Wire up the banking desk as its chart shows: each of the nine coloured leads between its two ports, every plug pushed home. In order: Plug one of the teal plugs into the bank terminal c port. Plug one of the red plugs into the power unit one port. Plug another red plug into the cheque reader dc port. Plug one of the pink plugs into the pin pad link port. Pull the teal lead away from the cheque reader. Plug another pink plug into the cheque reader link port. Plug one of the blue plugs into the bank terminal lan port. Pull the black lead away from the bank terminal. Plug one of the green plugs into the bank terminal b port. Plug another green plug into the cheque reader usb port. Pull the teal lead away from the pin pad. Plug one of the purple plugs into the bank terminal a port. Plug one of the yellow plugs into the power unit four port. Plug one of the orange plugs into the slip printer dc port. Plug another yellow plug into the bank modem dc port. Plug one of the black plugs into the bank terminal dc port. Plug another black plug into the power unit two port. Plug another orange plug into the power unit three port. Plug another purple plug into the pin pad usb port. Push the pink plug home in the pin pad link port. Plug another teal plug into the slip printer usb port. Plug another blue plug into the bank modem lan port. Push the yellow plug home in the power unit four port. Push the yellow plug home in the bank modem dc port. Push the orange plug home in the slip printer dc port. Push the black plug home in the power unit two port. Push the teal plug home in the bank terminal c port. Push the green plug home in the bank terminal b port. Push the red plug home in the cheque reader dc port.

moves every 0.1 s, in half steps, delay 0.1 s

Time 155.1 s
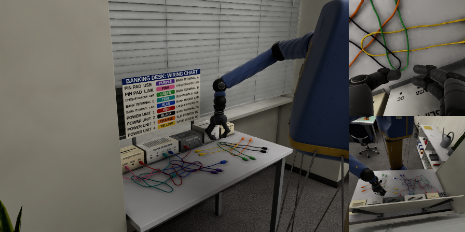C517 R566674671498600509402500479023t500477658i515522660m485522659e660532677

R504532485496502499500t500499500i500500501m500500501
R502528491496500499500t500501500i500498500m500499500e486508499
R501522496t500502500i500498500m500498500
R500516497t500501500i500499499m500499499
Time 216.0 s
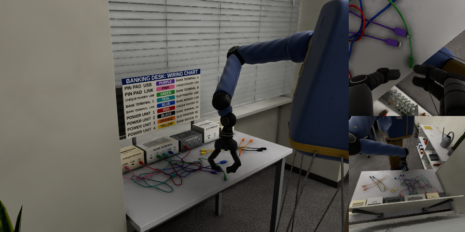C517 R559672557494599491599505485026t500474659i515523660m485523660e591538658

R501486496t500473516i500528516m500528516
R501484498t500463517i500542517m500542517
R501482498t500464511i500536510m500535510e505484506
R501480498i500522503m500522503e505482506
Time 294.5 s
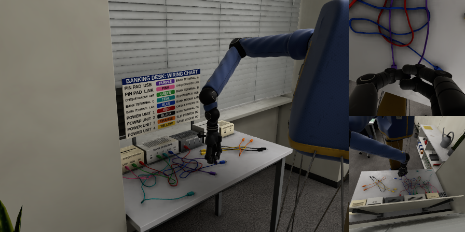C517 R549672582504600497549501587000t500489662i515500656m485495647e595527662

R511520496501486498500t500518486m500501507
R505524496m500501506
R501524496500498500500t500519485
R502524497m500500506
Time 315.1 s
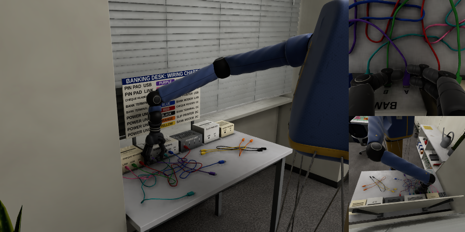C517 R468679600495600497422494437007t500483658i515508660m485517660e567552638

R494498505508500493500
R495498504512500491500
R495498504510500493500
R496498505504500498500
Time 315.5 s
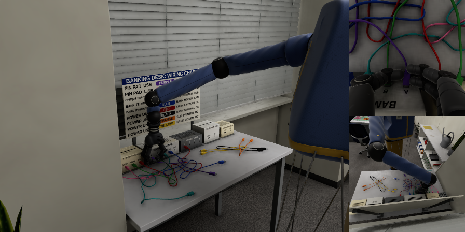C517 R468679600499600501422499437007t500483658i515508660m485516660e563551635

R495496506499502504500
R497496508496502505500
R497498508496500505500
hold
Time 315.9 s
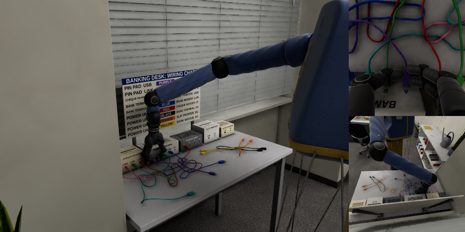C517 R468678600498600501422499438007t500483659i515508660m485516660e564551635

hold
hold
hold
hold
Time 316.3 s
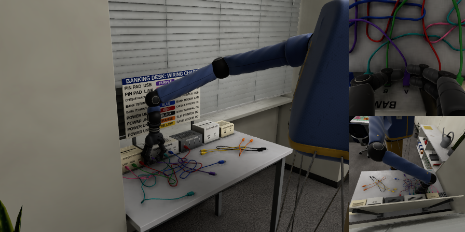C517 R468679600497600501422498437007t500483659i515508660m485516660e565551636

hold
hold
hold
hold
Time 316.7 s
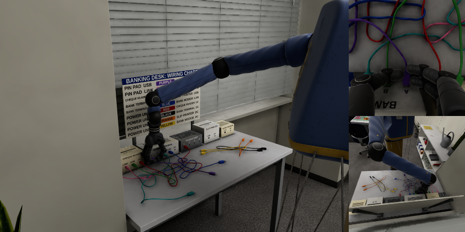C517 R468679600497600500422498437007t500483659i515508660m485516660e565551636

hold
hold
hold
hold
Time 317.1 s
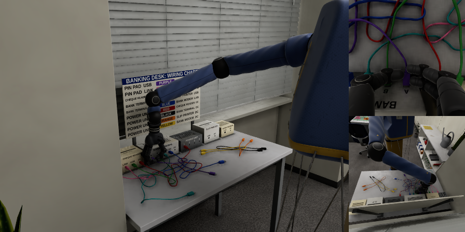C517 R468679600497600500422498437007t500483659i515508660m485516660e565551636

hold
hold
hold
hold
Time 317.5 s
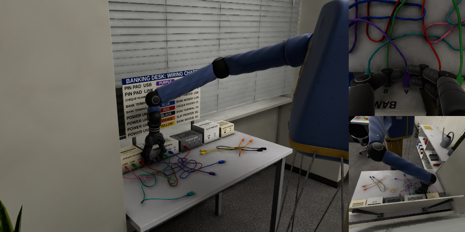C517 R468679600497600500422498437007t500483659i515508660m485516660e565551636

R492496507500502500500
R490496510
R488496513503504500500
R486496515
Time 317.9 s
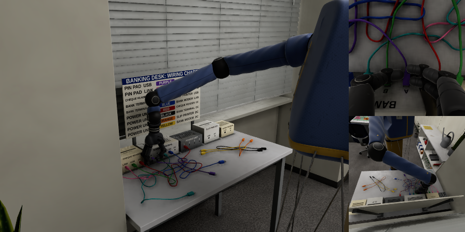C517 R468679600497600500422498438007t500482659i515508660m485516660e564551636

hold
hold
hold
hold
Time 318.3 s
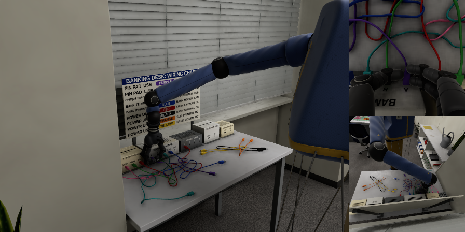C517 R467678601497600502421499439007t500482659i515508659m485516660e564551635

hold
hold
hold
hold
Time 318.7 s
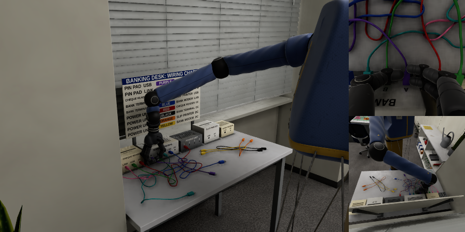C517 R467679601497600502421499439007t500482659i515508659m485516660e564551635

hold
hold
hold
hold
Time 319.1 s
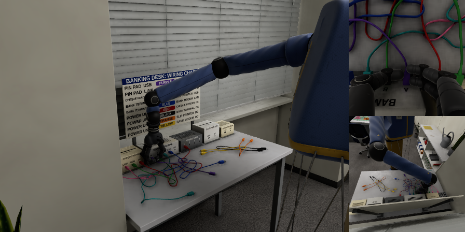C517 R467679601497600502421499439007t500482659i515508659m485516660e564551635

hold
hold
hold
hold
